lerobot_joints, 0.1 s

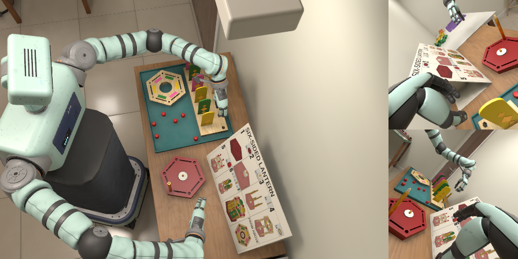R joints 101 47 -127 58 -142 -73 -87, 584 -161 200, -3 32 -95, 7 94 32, 81, tips 13 -10 103, 18 89 104, 3 90 105. L joints 54 54 -30 80 110 -86 -6, 579 252 202, 0 -1 -100, -56 83 -1, 23, tips 12 -21 104, 20 -57 105, 6 -57 105. Torso joints 268. Base. Camera 601 -368 1439, -7 38 -92, 97 23 2
{"right_j1.pos": 100.7, "right_j2.pos": 47.1, "right_j3.pos": -127.5, "right_j4.pos": 57.6, "right_j5.pos": -141.5, "right_j6.pos": -72.8, "right_j7.pos": -86.9, "right_grip.pos": 100, "right_thumb_x.pos": 12.6, "right_thumb_y.pos": -10.4, "right_thumb_z.pos": 103.3, "right_index_x.pos": 17.8, "right_index_y.pos": 89.0, "right_index_z.pos": 104.3, "right_middle_x.pos": 3.4, "right_middle_y.pos": 89.7, "right_middle_z.pos": 105.3, "left_j1.pos": 54.1, "left_j2.pos": 53.6, "left_j3.pos": -29.7, "left_j4.pos": 80.4, "left_j5.pos": 110.3, "left_j6.pos": -85.7, "left_j7.pos": -6.4, "left_grip.pos": 29, "left_thumb_x.pos": 12.5, "left_thumb_y.pos": -21.4, "left_thumb_z.pos": 104.4, "left_index_x.pos": 20.3, "left_index_y.pos": -57.1, "left_index_z.pos": 104.9, "left_middle_x.pos": 5.8, "left_middle_y.pos": -57.0, "left_middle_z.pos": 104.8, "t1.pos": 268.5, "forward.pos": 0.0, "left.pos": 0.0, "turn_left.pos": 0.0}

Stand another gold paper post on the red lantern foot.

{"right_j1.pos": 100.7, "right_j2.pos": 47.0, "right_j3.pos": -127.5, "right_j4.pos": 57.6, "right_j5.pos": -141.5, "right_j6.pos": -72.8, "right_j7.pos": -86.9, "right_grip.pos": 100, "right_thumb_x.pos": 12.6, "right_thumb_y.pos": -10.3, "right_thumb_z.pos": 103.3, "right_index_x.pos": 17.8, "right_index_y.pos": 89.0, "right_index_z.pos": 104.3, "right_middle_x.pos": 3.4, "right_middle_y.pos": 89.6, "right_middle_z.pos": 105.3, "left_j1.pos": 52.1, "left_j2.pos": 54.9, "left_j3.pos": -27.5, "left_j4.pos": 74.3, "left_j5.pos": 112.8, "left_j6.pos": -86.6, "left_j7.pos": -14.1, "left_grip.pos": 29, "left_thumb_x.pos": 12.6, "left_thumb_y.pos": -21.2, "left_thumb_z.pos": 104.4, "left_index_x.pos": 20.3, "left_index_y.pos": -57.2, "left_index_z.pos": 104.9, "left_middle_x.pos": 5.8, "left_middle_y.pos": -56.8, "left_middle_z.pos": 104.6, "t1.pos": 268.5, "forward.pos": 0.0, "left.pos": -0.1, "turn_left.pos": 0.0}
